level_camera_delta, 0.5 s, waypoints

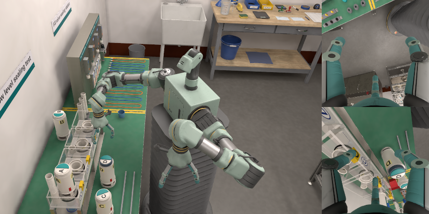R -290 1193 1186, 2 100 -8, 51 -8 -85, 100, tips 0 -58 147, 50 29 147, -50 29 147. L 105 921 718, 0 100 0, -17 0 99, 142, tips 0 82 147, 71 -41 147, -71 -41 147. Base. Camera 1447, 3 63 78, 100 -5 0

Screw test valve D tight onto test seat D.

R541521368510540501501t500500500i500500500m500500501 L501500500500500500500 B500500500
